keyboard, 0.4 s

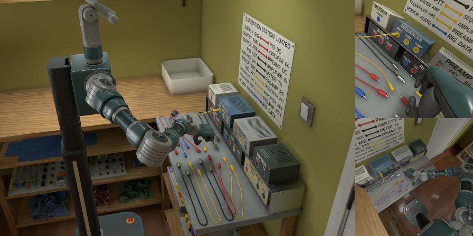R 110 928 1353, 9 97 22, 84 -19 50, 10, tips 18 29 106, 17 65 108, 6 43 74, -10 40 66, -21 39 59. Base. Camera 1031, -1 51 86, 100 1 0

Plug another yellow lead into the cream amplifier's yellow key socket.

> d70 f53 s23 i5 e13 j12
